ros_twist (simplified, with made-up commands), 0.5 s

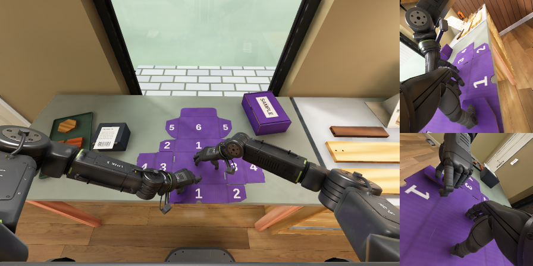R 457 -29 874, 1 1 -100, 25 97 1, 70, tips 13 -2 104, 18 81 105, 4 81 105, -10 81 102, -23 81 90. L 365 37 877, 7 -12 -99, -50 86 -14, 29, tips 12 -10 91, 13 -68 91, 5 -37 63, -8 -34 55, -18 -33 50. Base. Head 0 52. Camera 124 -1 1521, 62 0 -79, 0 -100 0

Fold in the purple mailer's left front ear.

right_twist: {linear: {x: -0.001, y: 0.001, z: 0.000}, angular: {x: 0.00, y: 0.00, z: 0.00}}
right_gripper: {position: 0.069}
right_thumb: {thumb_x: 0.000, thumb_y: 0.002, thumb_z: 0.000}
right_index: {index_x: 0.000, index_y: -0.004, index_z: 0.001}
right_middle: {middle_x: 0.001, middle_y: -0.009, middle_z: 0.000}
right_ring: {ring_x: 0.000, ring_y: 0.000, ring_z: 0.000}
right_little: {little_x: 0.000, little_y: 0.000, little_z: 0.000}
left_twist: {linear: {x: 0.000, y: 0.000, z: -0.002}, angular: {x: 0.00, y: 0.00, z: 0.00}}
left_gripper: {position: 0.029}
left_thumb: {thumb_x: 0.000, thumb_y: 0.000, thumb_z: 0.000}
left_index: {index_x: 0.000, index_y: 0.000, index_z: 0.000}
left_middle: {middle_x: 0.000, middle_y: 0.000, middle_z: 0.000}
left_ring: {ring_x: 0.000, ring_y: 0.000, ring_z: 0.000}
left_little: {little_x: 0.000, little_y: 0.000, little_z: 0.000}
cmd_vel: {linear: {x: 0.000, y: 0.000}, angular: {z: 0.000}}
head: {pan: 0.00, tilt: 0.00}
